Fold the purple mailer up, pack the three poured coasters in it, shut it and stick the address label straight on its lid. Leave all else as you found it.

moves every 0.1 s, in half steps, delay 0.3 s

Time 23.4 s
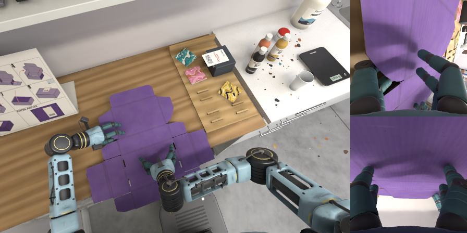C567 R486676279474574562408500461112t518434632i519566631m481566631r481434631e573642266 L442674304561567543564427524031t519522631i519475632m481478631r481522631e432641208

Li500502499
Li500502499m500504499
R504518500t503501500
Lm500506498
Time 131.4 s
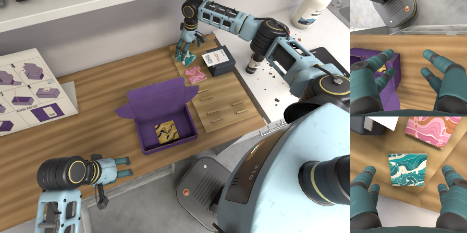C567 R519667410500600500432500427110t519437632i519563631m481563631r481437632e581606365 L458647261524597509408526469046t518531631i519469631m481469631r481531631e458602181

R504532498
R502516498
hold
hold
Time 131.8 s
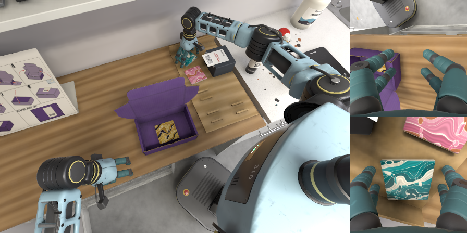C567 R519679410500600500432500427110t519437632i519563631m481563631r481437632e579611364 L458647261524597509408526469046t518531631i519469631m481469631r481531631e458602181

Rt500505500i500495500m500494500r500505500
Rt500511500i500489500m500488500r500511500
Ri500488500
Rt500511500i500488500m500488500r500512500
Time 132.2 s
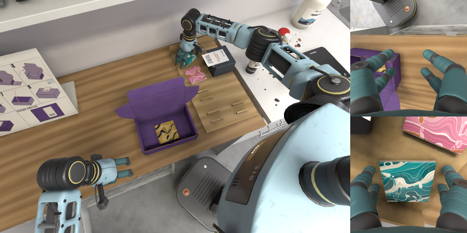C567 R519680410500600500432500427110t519437632i519563631m481563631r481436631e578612363 L458647261524597509408526469046t518531631i519469631m481469631r481531631e458602181

Rt500502501i500497501m500497501r500503501
Rt500508501i500489502m500488502r500511502
Rt500513501i500481501m500481501r500519501
Rt500516501i500478501m500478501r500523501
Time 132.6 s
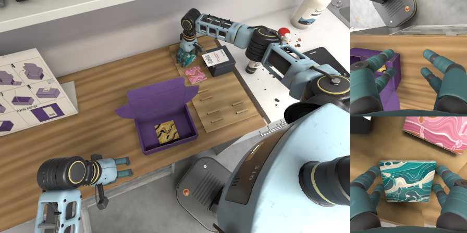C567 R519680411500600500432500427091t519446631i519553631m481552631r481446631e578612363 L458647261524597509408526469046t518531631i519469631m481469631r481531631e458602181

R504504500i500478500m500478499r500522500
R504492500
R504476500
R502442500m500478500
R502408498
